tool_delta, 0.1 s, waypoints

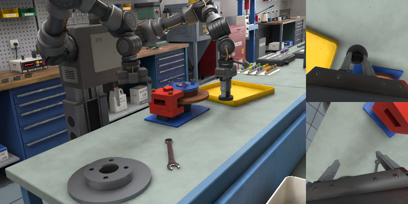R -95 319 1107, 0 100 -1, 97 1 23, 110. L 298 371 1303, -1 100 0, -66 0 -75, 31. Base. Camera 459, -2 29 96, 100 7 0

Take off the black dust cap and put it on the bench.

R500500500500500499500 L510495524500501518491 B500500499
